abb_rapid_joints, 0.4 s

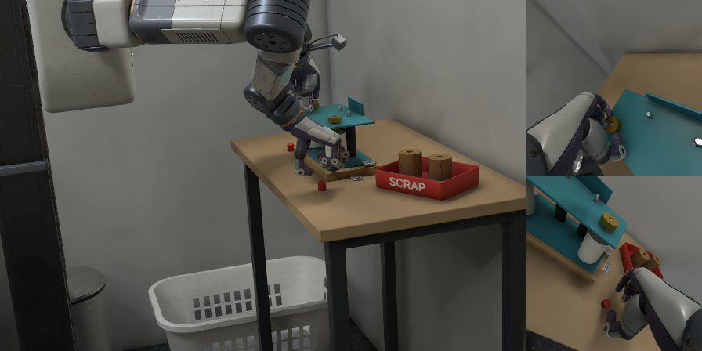R joints 92 40 -127 121 -151 65 -72, 482 -149 31, 0 0 -100, 100 -2 0, 22, tips 16 21 106, 17 73 108, 7 43 74, -10 40 66, -22 39 59. L joints 90 19 -105 97 65 -103 141, 543 105 111, 0 -1 -100, -46 -89 1, 19, tips 17 -23 106, 17 -71 108, 6 -44 74, -10 -40 66, -21 -39 60. Torso joints 698. Base. Camera -4 -1795 540, 21 94 -28, 97 -24 -8
T_ROB_R: MoveAbsJ [91.6,40.1,-126.7,121.4,-151.2,64.6,-72.4], vmax, fine, tool0;
T_ROB_R: g_MoveTo 22.3;
T_ROB_R: Set_thumb [16.1,20.9,106.0];
T_ROB_R: Set_index [17.0,72.9,107.5];
T_ROB_R: Set_middle [6.6,43.5,73.7];
T_ROB_R: Set_ring [-10.1,40.2,66.2];
T_ROB_R: Set_little [-21.7,39.3,59.4];
T_ROB_L: MoveAbsJ [89.9,19.0,-105.5,96.6,65.1,-103.4,141.1], vmax, fine, tool0;
T_ROB_L: g_MoveTo 19.4;
T_ROB_L: Set_thumb [16.8,-23.0,106.1];
T_ROB_L: Set_index [16.8,-71.1,108.0];
T_ROB_L: Set_middle [6.4,-43.8,74.2];
T_ROB_L: Set_ring [-10.1,-39.9,65.9];
T_ROB_L: Set_little [-21.2,-38.9,59.6];
Set_torso [697.9];
Set_base [0.0,0.0,0.0];

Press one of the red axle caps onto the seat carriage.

T_ROB_R: MoveAbsJ [91.7,40.0,-126.9,121.4,-151.3,64.6,-72.2], vmax, fine, tool0;
T_ROB_R: Set_thumb [16.1,21.0,106.0];
T_ROB_R: Set_middle [6.6,43.6,73.5];
T_ROB_R: Set_ring [-10.4,40.2,65.5];
T_ROB_R: Set_little [-21.3,39.3,58.8];
T_ROB_L: MoveAbsJ [92.8,13.3,-109.4,86.3,80.0,-105.6,157.3], vmax, fine, tool0;
T_ROB_L: Set_thumb [16.9,-23.0,106.0];
T_ROB_L: Set_middle [6.4,-43.8,74.3];
T_ROB_L: Set_ring [-10.2,-39.9,65.8];
T_ROB_L: Set_little [-20.8,-38.8,59.7];
Set_base [-0.2,0.0,0.0];
